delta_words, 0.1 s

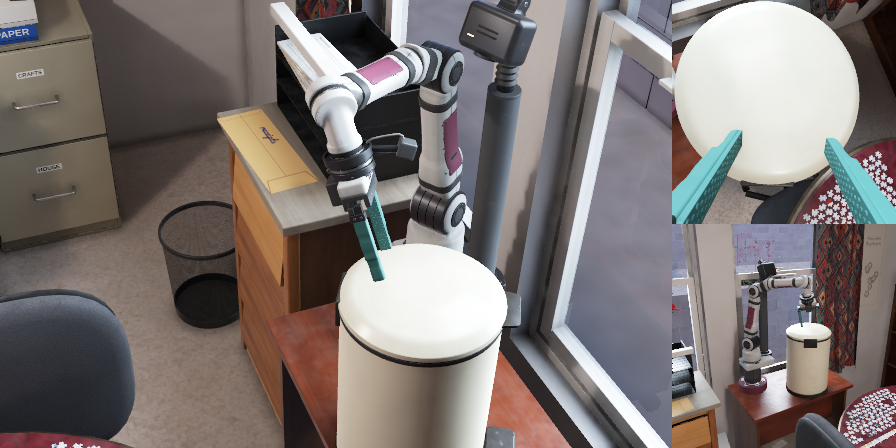R 77 901 1084, 31 93 -21, -15 -17 -97, 80. Camera 1224, 1 61 79, 100 -1 0

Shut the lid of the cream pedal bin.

R left 30 down 14 near 5 tipaway 7 ccw 4 tipleft 3
